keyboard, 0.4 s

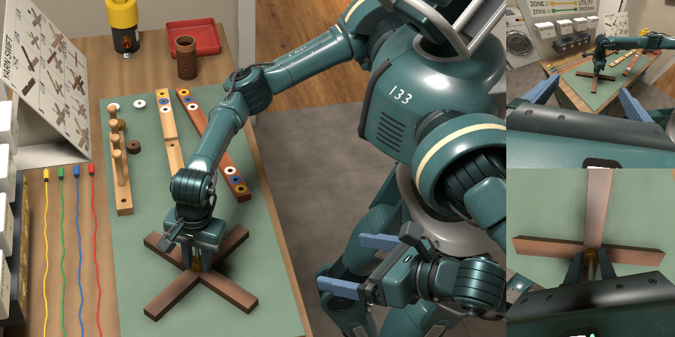R -114 1171 971, 0 100 -1, -94 0 34, 27. L 138 891 740, -76 39 52, 60 11 79, 110. Base. Camera 1221, 0 69 73, 100 0 0

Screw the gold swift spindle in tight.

R> i1 e45 x27
